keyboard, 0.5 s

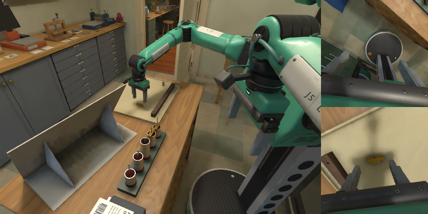R -100 552 810, 1 100 0, -84 1 55, 64. L 204 284 295, 0 100 0, -7 0 100, 110. Base. Camera 614, 2 60 80, 100 -3 0

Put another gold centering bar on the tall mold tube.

R> a1 f17
